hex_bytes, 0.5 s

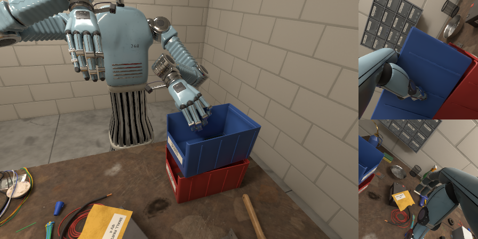R -223 181 535, 0 100 0, 37 0 -93, 108, tips 16 23 126, 25 155 127, 7 155 127, -11 156 122, -28 156 103. L 73 354 518, 44 90 -3, -30 18 94, 0, tips 17 -77 126, 24 -93 126, 7 -93 127, -11 -93 123, -28 -94 107. Camera 543, 3 54 84, 100 -6 0

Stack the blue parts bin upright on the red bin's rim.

7FF7FF8008008008000008008008008008008008008008008008008008008008007BA7E675580080080082380091F8148066197FD7F369380E8006A37FE8046E680B
